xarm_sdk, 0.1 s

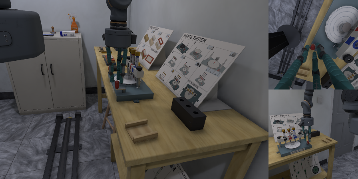R 469 0 94, -1 0 -100, 87 49 0, 30. Base. Camera -30 -422 348, 76 50 -42, 58 -82 6
arm.set_servo_cartesian([469.5, 0.3, 94.3, -179.8, -0.3, 119.2])
arm.set_gripper_position(202)
base.move(0.0, 0.0, 0.0)

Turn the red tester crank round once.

arm.set_servo_cartesian([481.0, -0.3, 132.0, -179.8, -0.3, 118.4])
arm.set_gripper_position(229)
